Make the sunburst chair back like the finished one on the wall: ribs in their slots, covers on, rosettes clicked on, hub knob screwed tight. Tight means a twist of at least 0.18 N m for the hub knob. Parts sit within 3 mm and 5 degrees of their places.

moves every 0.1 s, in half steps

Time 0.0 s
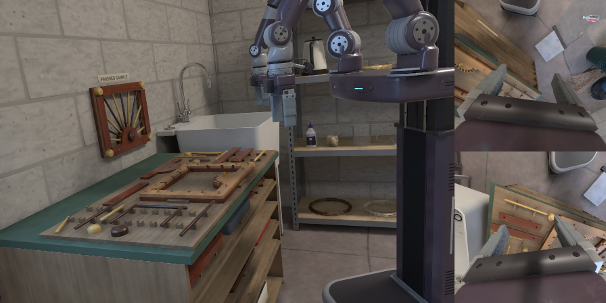C513 R534541655500600500519500402094e569428633 L535539503501600500519500402094e579428508

R503498499500500500460 L503498499
R510498480500504500460 L522500494500496500500
R519498454500508500460 L553502487500488500500
R532496422500514500463 L584504478499482502500
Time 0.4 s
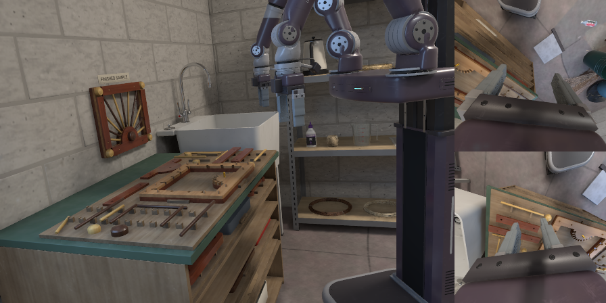C513 R536541648500600500514501401027e570427630 L543539501500600500525500403094e582426508

R541496398500518500500 L611508472500476500500
R547498385500520500500 L621508469502474501500
R548498381498520499500 L613508471500476500500
R543498388498520499500 L589506478499480497500
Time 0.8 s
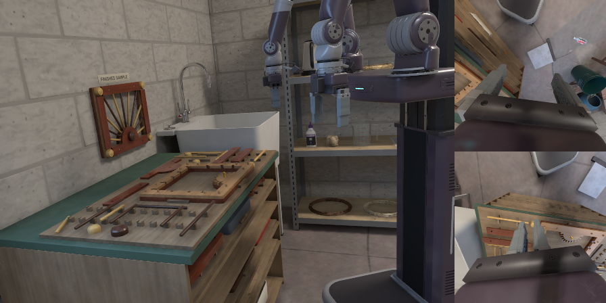C513 R546541623500600501499501400016e575422617 L567541495499600500542500409094e594421504

R539500399498518499500 L562502486501486498500
R530500421498514499500 L535500493500492500500
R523498444498510499500 L514500497
R513498469
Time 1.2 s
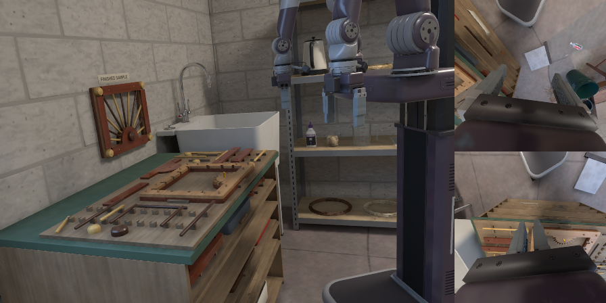C513 R552541607500600501489501401016e579420608 L574542494499600500547501412094e599419503

R505500487
hold
hold
hold
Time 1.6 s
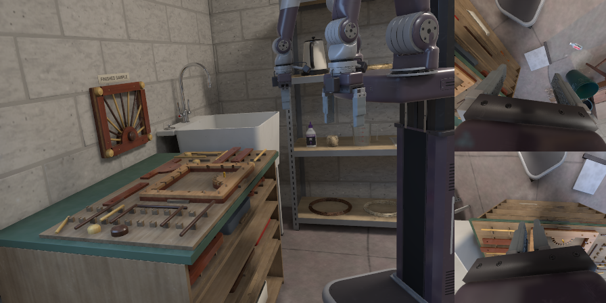C513 R553541607500600501489501401016e579420607 L574542494500600500547500412094e598419503

R502498501
hold
R502496501 L504498500
hold
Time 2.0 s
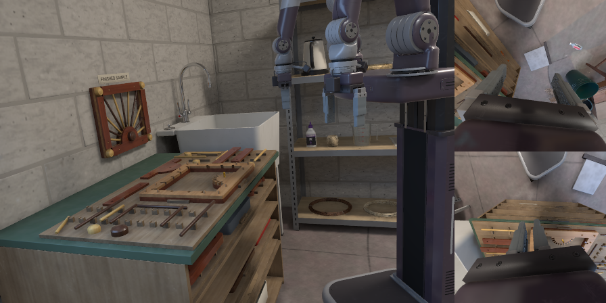C513 R553541607500600500489500401016e580420607 L574541494500600500547500412094e599419503

hold
R502500501
B501499503
B504497510
B508495519
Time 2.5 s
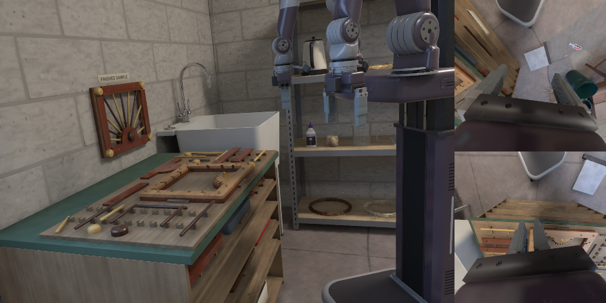C513 R552541606500600500491500400016e578420607 L575541493499600500548500412094e599419503

B512492528
B517490537
B520488545
B523486553
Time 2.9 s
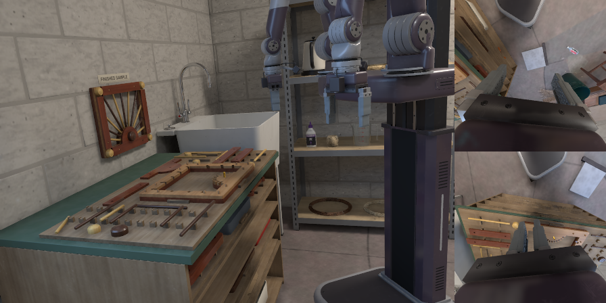C513 R540541599500600500502500400016e566420603 L575541490499600500557500418094e598419502

B526484560
B529482566
B531481571
B533481575
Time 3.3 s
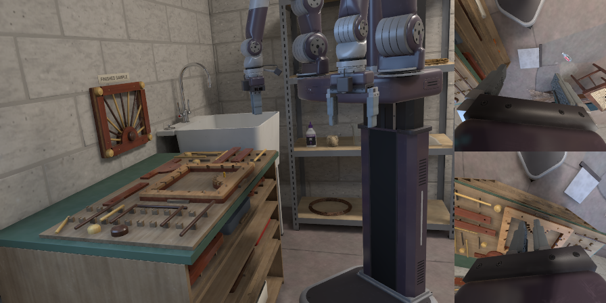C513 R520541585500600500522500402016e545420593 L577541484499600500573500431094e597419501

B534480577
B535480579
B535480580
B534480577
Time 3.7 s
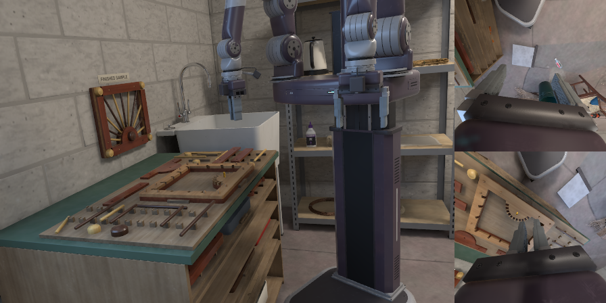C513 R501541561500600500545500411016e524420576 L580541478500600500587500451094e596419499

B533480575
B532481573
B530483568
B528484563
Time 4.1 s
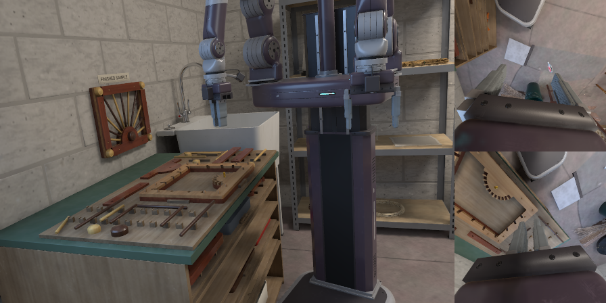C513 R489541537500600500564500423016e508420556 L585541473500600500596500472094e596419497

B525485557
B521487549
B519488543
B515491534
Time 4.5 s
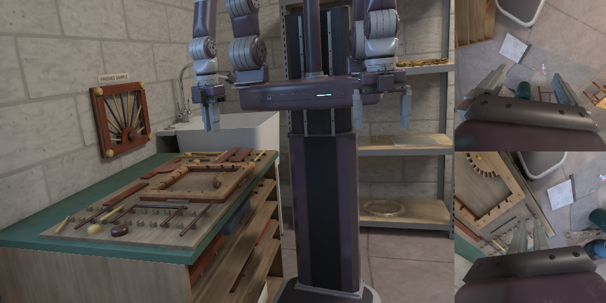C513 R484541518500600500575501434016e500420540 L589541470500600500599500487094e596419496

B510493524
B506496515
B503497506
B500494501
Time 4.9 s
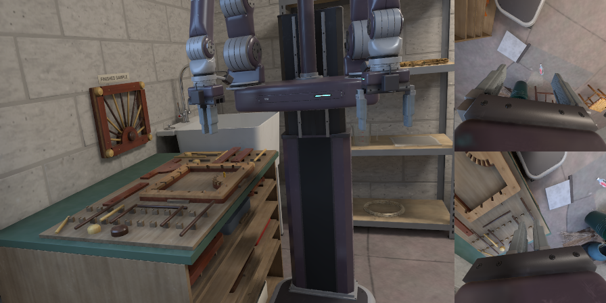C513 R483541511500600500578501438016e498420534 L591541469500600500600500492094e596419495

B500489500
B500489500
hold
hold
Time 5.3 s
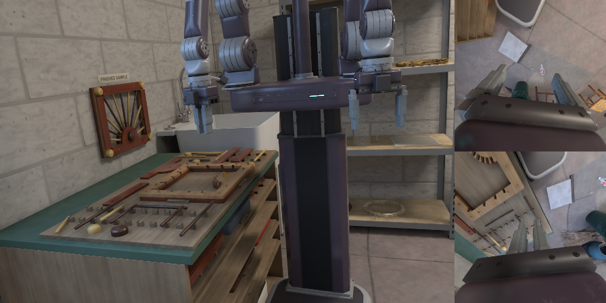C513 R479541513500600500578500438016e494420536 L586541471500600500600500492094e592419497

hold
hold
hold
hold
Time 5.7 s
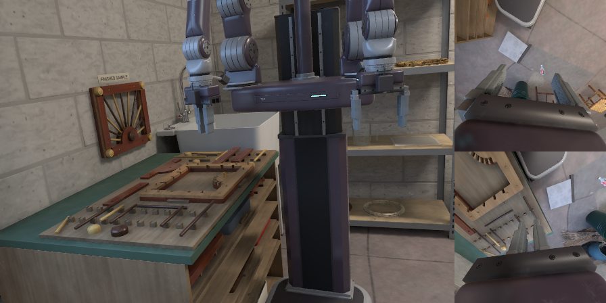C513 R481541513499600500578501438016e494420536 L588542470499600500600501492094e592419496

hold
R499506502e500506500 L499506502e500506500
R502518501e500520500 L502520501e500520500
R502534501e500534500 L502534501e500534500
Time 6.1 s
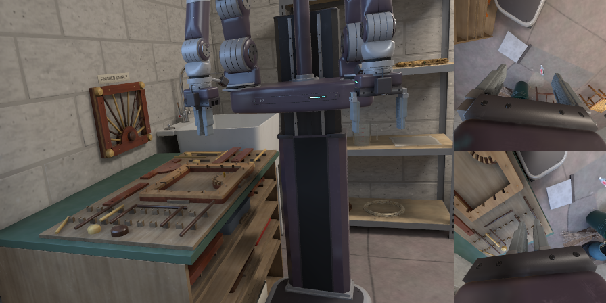C513 R480543513500600500578500438016e494422535 L587544471500600500600500492094e592422496

R502546501e497544497 L502544501e500544496
R499550502e496546494 L499550502e499546491
R499544502e497544497 L499546502e500544496
R500540500e500542500 L500540500e499542502
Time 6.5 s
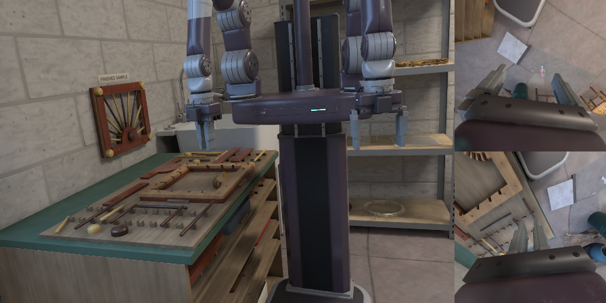C513 R480554513500600500578500438016e493432534 L587555471500600500600500492094e592432495

R502540501e500542500 L502540501e500542500
R501540503e502542501 L502540501e500542500
R501534503e504538506 L501532503e501536507
R501520503e506526511 L499520502e503526514
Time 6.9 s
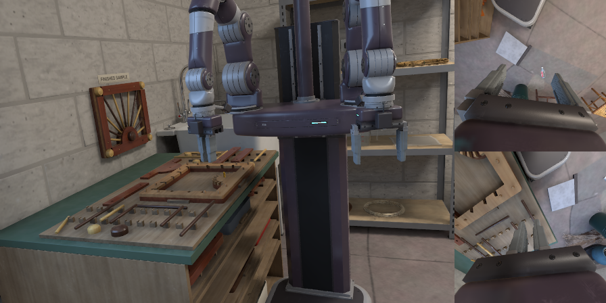C513 R480563513500600500578501438016e494441535 L587563471500600500600500492094e592441495

Re506512507
hold
R500500500
hold
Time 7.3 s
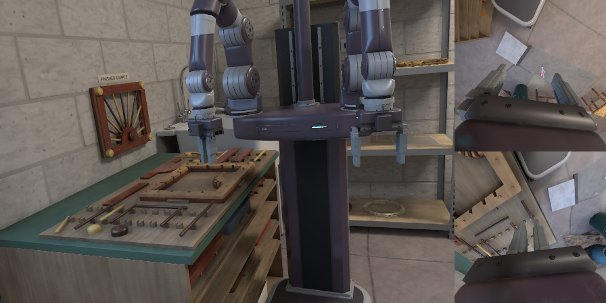C513 R480564513500600500578500438016e494442536 L587564471500600500600500492094e592442497

hold
R469504502499494502500
R436508504499488502500
R406512503501484503500
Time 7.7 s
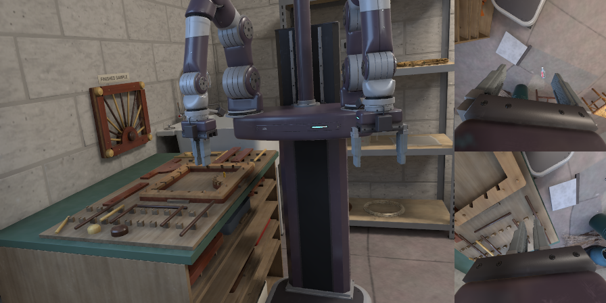C513 R473565513499600500581501442016e490444535 L587564471499600500600500492094e592442497

R384516504500478504500
R375518505500476506500
R372516506501476507500
R375516505501476507500
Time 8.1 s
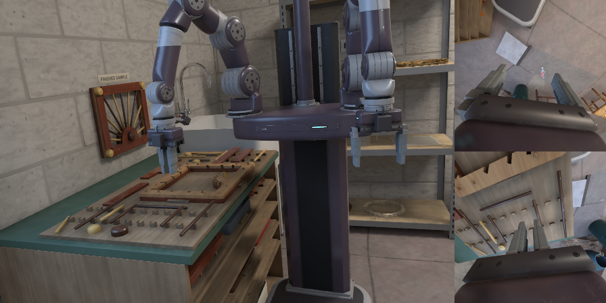C513 R447569513497600500590503457016e474450534 L587564471500600500600500492094e592442497

R375516505499476508500
R373516504499476508500
R373516504499478508500
R373516504499476508500
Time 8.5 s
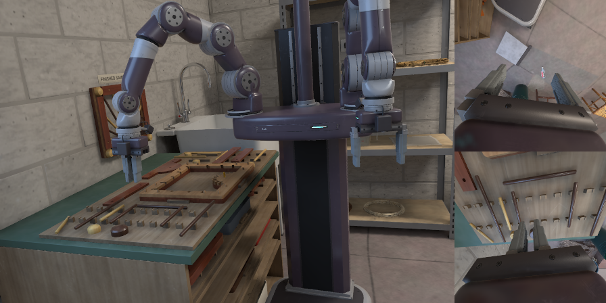C513 R419573514493600498596506473016e459460535 L587564471500600500600500492094e592442497

R373516504499476508500
R375516505497476507500
R375516505497476507500
R374514503497476507500
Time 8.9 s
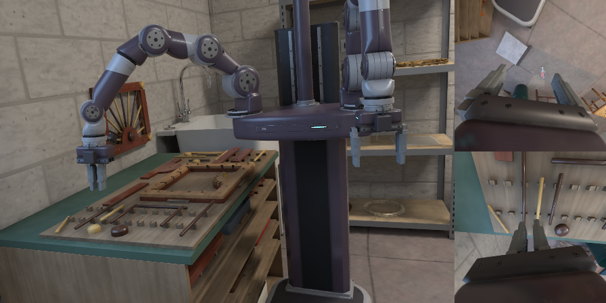C513 R391576514490599496599510491016e446475537 L587564471500600500600500492094e592442497

R376516503497476507500
R394524505497480507500
R416530505498484506500
R448534500498490506500
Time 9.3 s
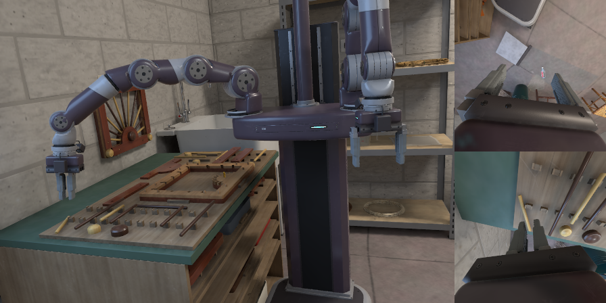C513 R367582515488599492599512507016e435499539 L587564471500600500600500492094e592442497

R477536499498496504500e489562500 Le499500502
R492522499
hold
hold
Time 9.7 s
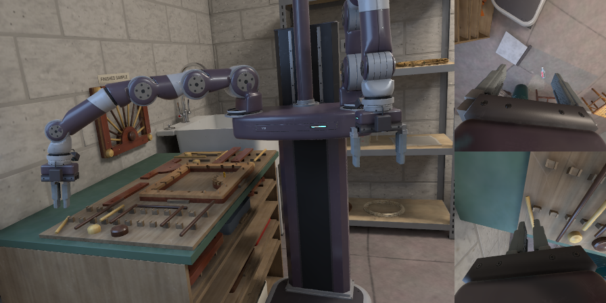C513 R364587515488599492599513508016e433507539 L587564471500600500600500492094e592442497

hold
hold
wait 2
R504496500
hold
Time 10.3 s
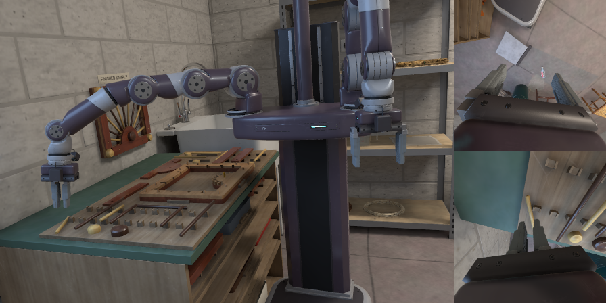C513 R364587514487599492599514508016e433507539 L587564471500600500600500492094e592442497

hold
hold
R503516488490496503500
R505534478483494506500
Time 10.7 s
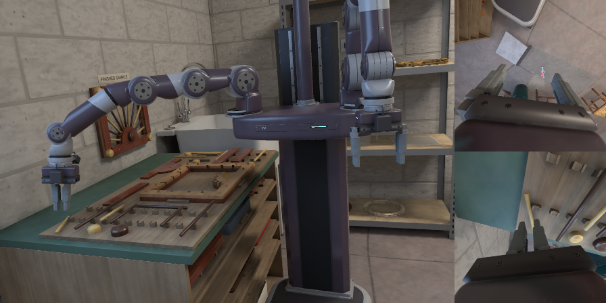C513 R364590513486598487598515510016e433507539 L587564471500600500600500492094e592442497

R503538477483496506500
R501536481485496505500
R499534487
R499530491
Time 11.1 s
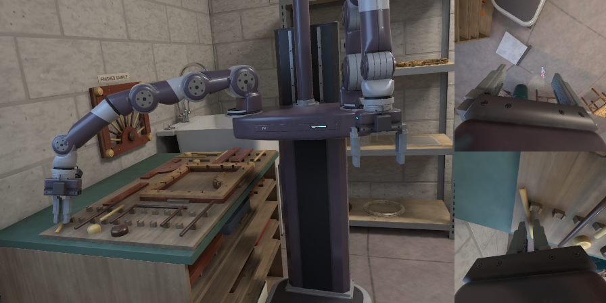C513 R364598509484596479598518510016e433513539 L587564471500600500600500492094e592442497

R500518496
R503504499498500499483
hold
R502498501
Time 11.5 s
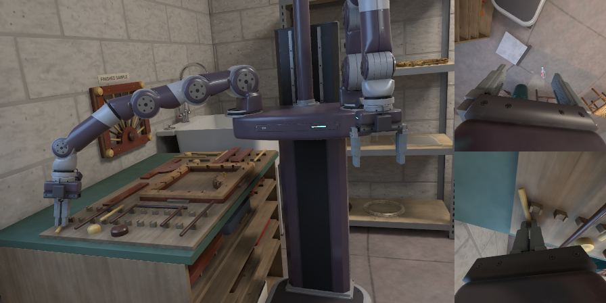C513 R364600508485596478598518510008e434518539 L587564471500600500600500492094e592442497

hold
R502496501
R502470501
R506442500
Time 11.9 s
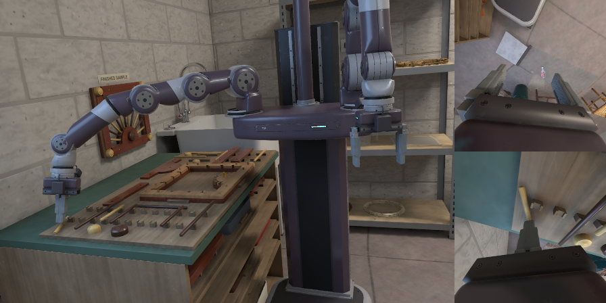C513 R364595508485596478598518510000e433514539 L587564471500600500600500492094e592442497

R531432493500496500500
R542440491500494500500 L504498502
R528466496
hold
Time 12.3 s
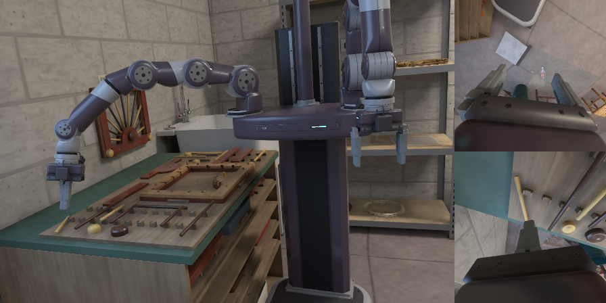C513 R370586507485596478597518513000e435496538 L587564471500600500600500492094e592442497

R502500501501500498500
hold
hold
R503484514503502499500
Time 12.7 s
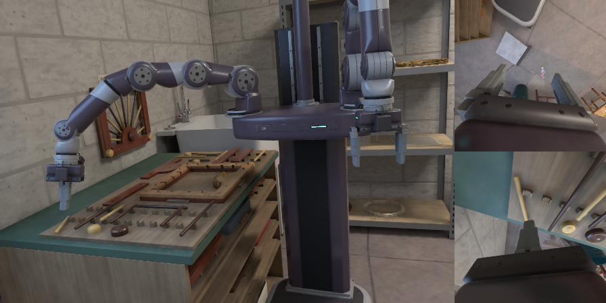C513 R369586507486597478598517513000e435497538 L587564471500600500600500492094e592442497

R502476533508504497500
R500482563515506495500
R500494584520508493500
R501498587521510491500
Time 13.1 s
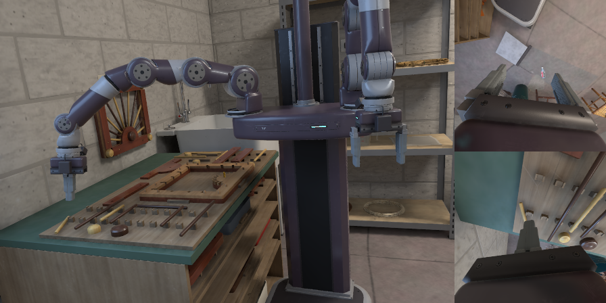C513 R369584522489599490599512509000e434494542 L587564471500600500600500492094e592442497

R502498574518508492500
R502500555513506495500
R502504533508504497500
R502504516505500498500
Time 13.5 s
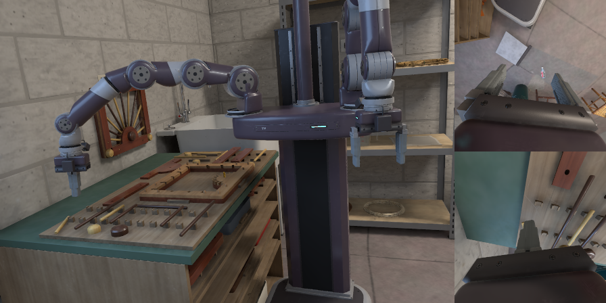C513 R369585532493600499600507506000e433496546 L587564471500600500600500492094e592442497

R502500505
hold
hold
B501500500
B510500503
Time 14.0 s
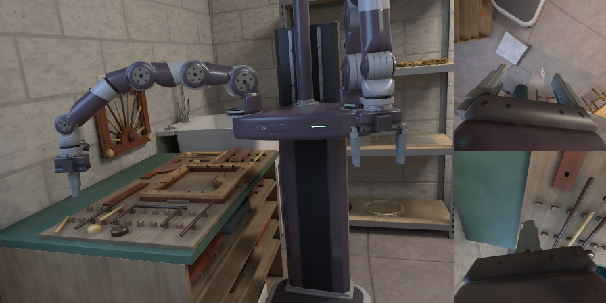C513 R369585532493600499600507506000e433496545 L587564471500600500600500492094e592442497

B525500507
B536501511
B539501512
B530500509
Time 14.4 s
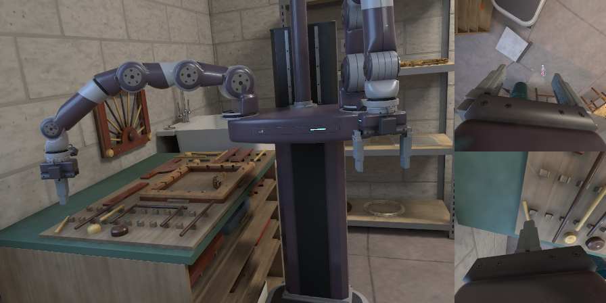C513 R365585513493600499599507509000e429496529 L585564458500600500600500495094e589442485

B515500504
hold
hold
hold
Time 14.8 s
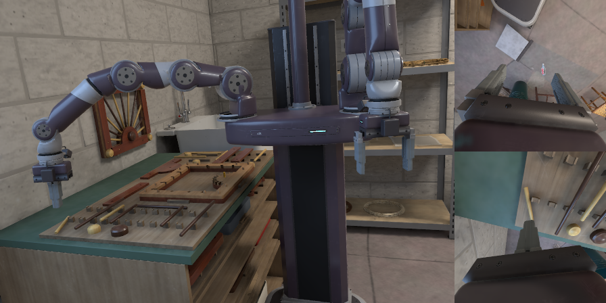C513 R364584510493600499599507510000e428496525 L584564456500600499600500496094e589442482

hold
hold
hold
hold
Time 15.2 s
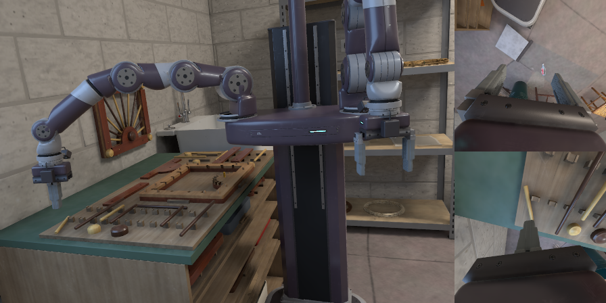C513 R364585508493600499599507510000e428496524 L584564455500600500600500496094e589442481

hold
hold
R502498501500500500521
hold
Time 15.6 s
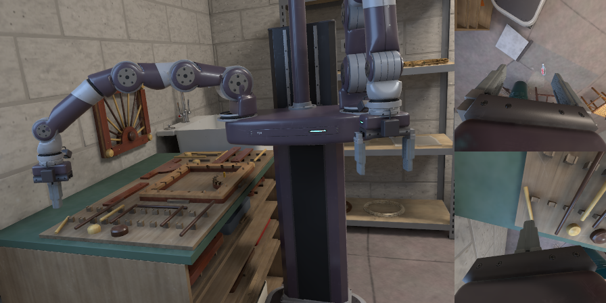C513 R364585509493600499599507510006e428496524 L584564455500600500600500496094e589442481

hold
hold
hold
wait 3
R503520499
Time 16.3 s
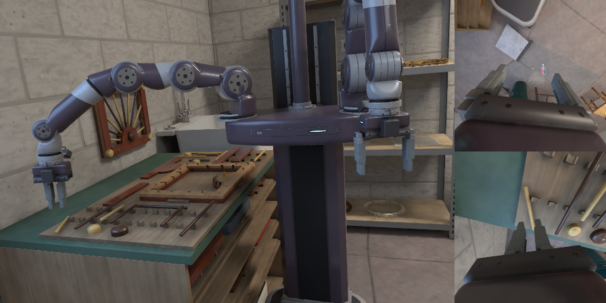C513 R364585509493600499599507510021e428496525 L584564455500600500600500496094e589442482

R502544496
R501554498501500503500
R500552500
R500544500
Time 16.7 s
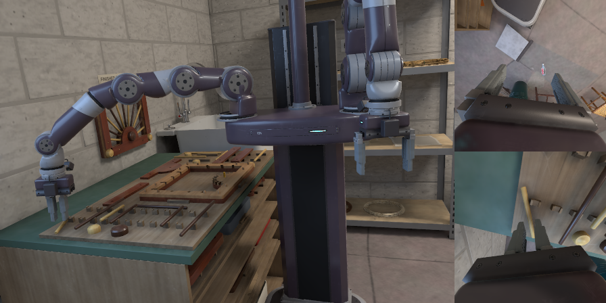C513 R364596508493600500599507510021e427506524 L584564455500600500600500496094e589442482

R500534500
R502518501
R502504501500500500479
hold
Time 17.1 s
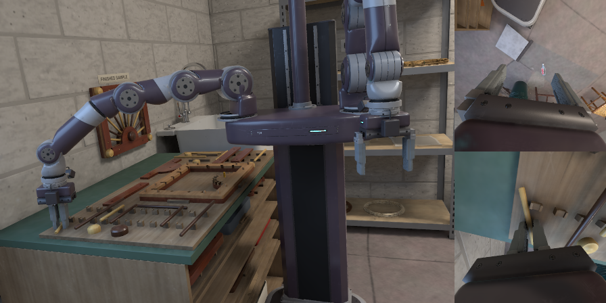C513 R363601508493600500599507510008e427511524 L584564455500600500600500496094e589442481

hold
hold
R502494501
R502470501
R504442500
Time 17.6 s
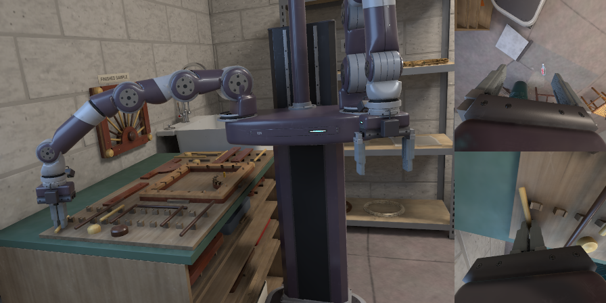C513 R363599508493600500599507510008e427509524 L584564455500600500600500496094e589442482

R529424492500508500500
R560426486500520500500
R590452476501530498500
R611482472500538496500
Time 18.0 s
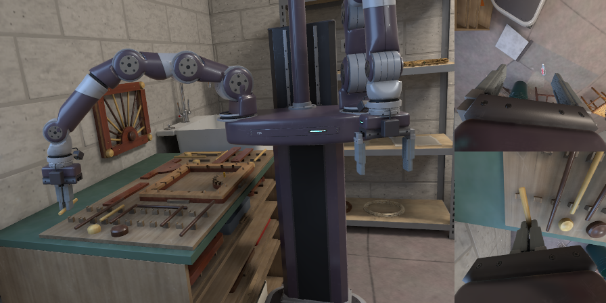C513 R375585505492600501600508496008e432486521 L584564455500600500600500496094e589442481

R618496470500540496500
R621496467500540496500
R621496467499540497500
R621496469499540497500
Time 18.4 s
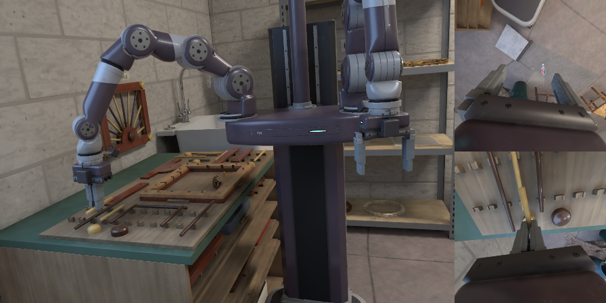C513 R401585498493600502594507466008e442472514 L584564455500600500600500496094e589442482

R621496469500540496500
R619496468500540496500
R619498468499540497500
R619498468499540497500
